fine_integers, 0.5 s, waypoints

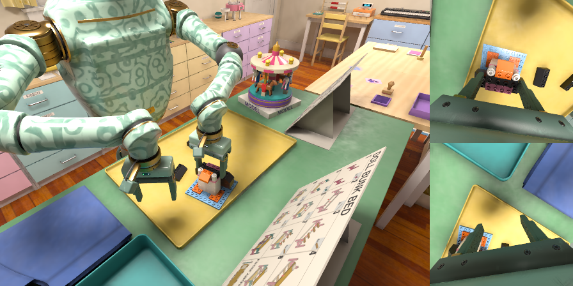R 499 -209 116, -1 1 -100, -71 -71 0, 79. L 521 -30 101, -1 0 -100, -98 -22 1, 74. Base. Camera 883 -382 598, -55 56 -62, 72 69 -1
49855,-20931,11649,-28955,11991,139,7907,52083,-3047,10066,24487,-19563,-60,7363,0,0,0

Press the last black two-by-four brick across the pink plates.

49867,-20936,11620,-28955,11992,142,7907,51874,-2935,12632,24481,-19559,-73,7363,9,2,1
